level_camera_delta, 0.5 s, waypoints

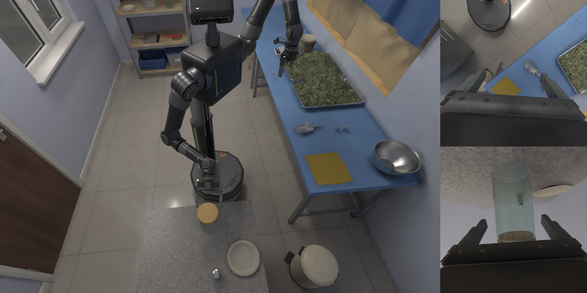R -94 1029 407, -1 43 -90, 100 0 -1, 110. L 351 715 1084, 0 100 0, 64 0 77, 110. Camera 1153, -3 80 60, 100 4 0

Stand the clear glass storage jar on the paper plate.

R499519503484495500500 L501500500500500500500
